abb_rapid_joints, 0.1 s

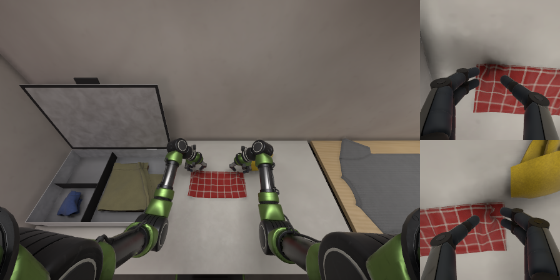R joints 2 9 92 40 -96 95, 533 -169 62, 4 0 -100, -3 -100 0, 36, tips 0 -27 145, 12 26 146, -12 26 147. L joints -9 12 88 39 -91 100, 541 81 62, 4 0 -100, -3 -100 0, 36, tips 0 27 146, 12 -26 147, -12 -26 146. Torso joints 683. Base. Head 0 52. Camera 110 0 882, 61 0 -79, 0 -100 0
T_ROB_R: MoveAbsJ [2.4,8.9,91.7,40.3,-96.5,94.9], vmax, fine, tool0;
T_ROB_R: g_MoveTo 35.9;
T_ROB_R: Set_thumb [0.0,-27.0,145.5];
T_ROB_R: Set_index [11.5,25.8,146.5];
T_ROB_R: Set_middle [-11.5,26.2,146.9];
T_ROB_L: MoveAbsJ [-8.6,11.5,88.3,39.4,-91.1,100.0], vmax, fine, tool0;
T_ROB_L: g_MoveTo 35.9;
T_ROB_L: Set_thumb [0.0,27.1,145.6];
T_ROB_L: Set_index [11.5,-26.1,146.6];
T_ROB_L: Set_middle [-11.5,-25.9,146.5];
Set_torso [683.1];
Set_base [0.0,0.0,0.0];
Set_head [0.1,51.9];

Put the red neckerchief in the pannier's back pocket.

T_ROB_R: MoveAbsJ [1.1,5.5,100.2,40.4,-96.6,96.7], vmax, fine, tool0;
T_ROB_R: g_MoveTo 36.2;
T_ROB_R: Set_thumb [0.0,-27.6,145.7];
T_ROB_R: Set_index [11.5,25.8,147.0];
T_ROB_R: Set_middle [-11.5,26.3,146.9];
T_ROB_L: MoveAbsJ [-10.3,8.4,96.7,38.4,-91.2,102.1], vmax, fine, tool0;
T_ROB_L: g_MoveTo 36.1;
T_ROB_L: Set_thumb [0.0,27.0,145.6];
T_ROB_L: Set_index [11.5,-26.2,146.5];
T_ROB_L: Set_middle [-11.5,-26.0,146.4];
